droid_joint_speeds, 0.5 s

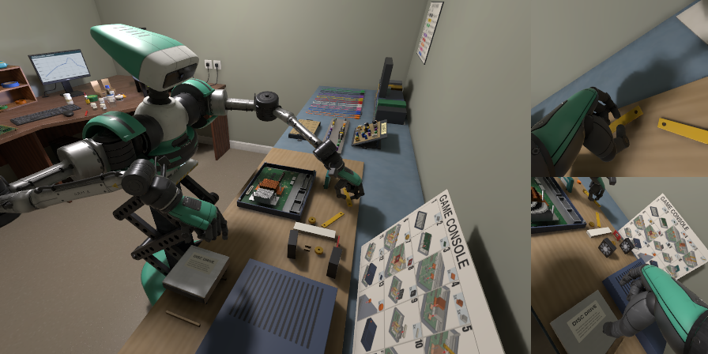R joints 98 105 -77 133 95 -62 5, 400 -324 164, 0 0 -100, 91 42 0, 51, tips 15 2 124, 15 92 125, 6 43 74, -10 40 66, -22 39 59. L joints 100 18 -105 58 63 -58 67, 721 120 31, 0 0 -100, -97 -26 -1, 4, tips 18 -33 106, 19 -60 107, 6 -44 64, -10 -42 58, -21 -41 52. Torso joints 205. Base. Camera 698 -702 644, -29 78 -55, 94 34 -1

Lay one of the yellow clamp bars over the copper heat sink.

[0.00, 0.00, 0.00, 0.00, 0.00, 0.00, 0.00, 0.47, 0.000, 0.000, 0.000, 0.000, 0.000, 0.000, 0.000, 0.000, 0.000, 0.000, 0.000, 0.000, 0.000, 0.000, 0.000, 0.19, 0.58, 0.13, 0.79, 0.34, 0.22, -0.96, 1.00, 0.000, 0.000, 0.000, 0.000, 0.000, 0.000, 0.000, 0.000, 0.000, 0.000, 0.000, 0.000, 0.000, 0.000, 0.000, 0.001, 0.000, 0.000, 0.000]
